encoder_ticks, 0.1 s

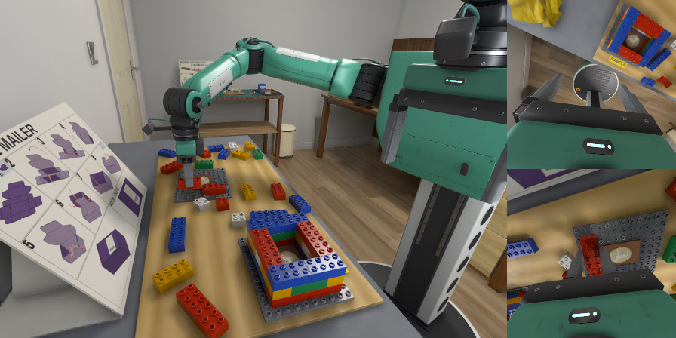R joints 109 52 -121 93 -80 73 -125, 625 -361 62, 1 -1 -100, -32 -95 1, 30. L joints 108 40 -83 118 -69 100 -99, 454 133 259, 0 0 -100, 0 -100 0, 110. Torso joints 520. Base. Camera 799 264 389, -47 -77 -42, -86 51 3
3283,2636,672,3102,1141,2884,630,30,3273,2499,1108,3390,1262,3182,922,110,520,0,0,2048

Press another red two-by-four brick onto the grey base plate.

3269,2636,670,3104,1131,2871,635,20,3273,2499,1108,3390,1262,3182,922,110,520,0,0,2048
